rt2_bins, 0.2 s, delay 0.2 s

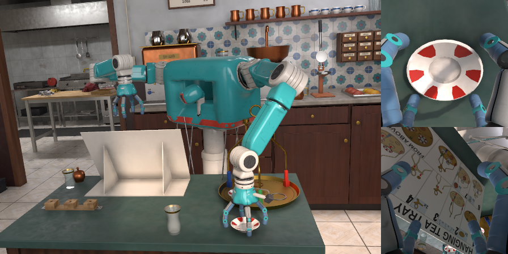R 361 -162 319, -2 0 -100, -58 81 1, 104, tips 0 -59 123, 58 0 124, 0 59 123, -59 0 123. L 412 474 20, 0 -1 -100, 69 72 -1, 108, tips 0 60 124, 61 0 123, 0 -61 123, -61 0 123. Base. Camera 1262 1102 575, -69 -69 -22, -69 72 -7

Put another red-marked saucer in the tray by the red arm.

0 128 128 128 128 128 128 45 128 128 128 128 128 128 128 128 128 128 128 128 128 128 128 128 128 128 58 128 128 128 128 128 128 128 129 128 129 128 128 128 128 128
